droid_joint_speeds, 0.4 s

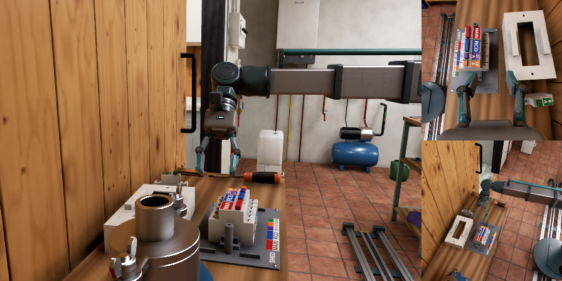R joints -8 89 129 129 38 -86 93, 754 235 102, -3 62 -78, 100 5 0, 58. Torso joints 602. Camera 629 918 309, 19 -96 -21, -98 -20 2

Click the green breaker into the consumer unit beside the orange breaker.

[0.17, -0.01, 0.102, 0.102, 0.09, -0.20, -0.27, 0.37, 0.000]
